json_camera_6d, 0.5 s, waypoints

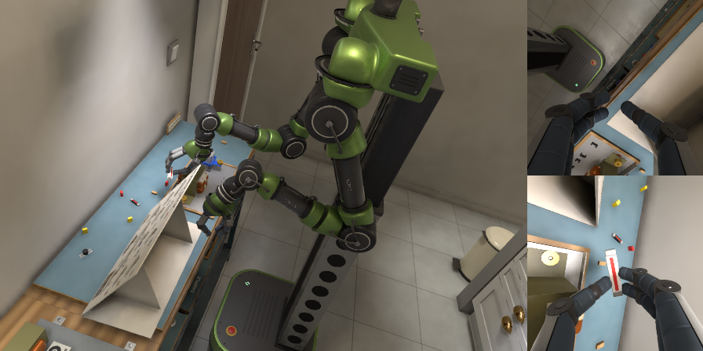R -316 -20 1327, -79 56 27, -60 -57 -56, 8, tips 0 -12 145, 12 12 147, -12 14 146. L -151 170 1159, -21 75 63, -91 8 -40, 14, tips 0 16 145, 12 -15 146, -12 -15 147. Base. Camera 1021, 21 -75 -62
{"right": {"position": [-0.316, -0.020, 1.327], "rotation": [0.162, 0.599, -0.784, -0.598, -0.573, -0.561], "gripper": 0.008, "thumb": [0.000, -0.012, 0.145], "index": [0.012, 0.012, 0.147], "middle": [-0.012, 0.014, 0.146]}, "left": {"position": [-0.151, 0.170, 1.159], "rotation": [0.349, 0.659, -0.667, -0.913, 0.079, -0.400], "gripper": 0.014, "thumb": [0.000, 0.016, 0.145], "index": [0.012, -0.015, 0.146], "middle": [-0.012, -0.015, 0.147]}, "base": [0.000, 0.000, 0.000]}

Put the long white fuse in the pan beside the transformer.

{"right": {"position": [-0.266, -0.009, 1.321], "rotation": [0.678, 0.735, 0.003, -0.200, 0.188, -0.962], "gripper": 0.000, "thumb": [0.000, 0.000, 0.140], "index": [0.012, 0.001, 0.143], "middle": [-0.012, 0.004, 0.142]}, "left": {"position": [-0.152, 0.170, 1.159], "rotation": [0.349, 0.658, -0.667, -0.913, 0.079, -0.400], "gripper": 0.014, "thumb": [0.000, 0.016, 0.145], "index": [0.012, -0.015, 0.147], "middle": [-0.012, -0.016, 0.147]}, "base": [0.000, 0.000, 0.000]}
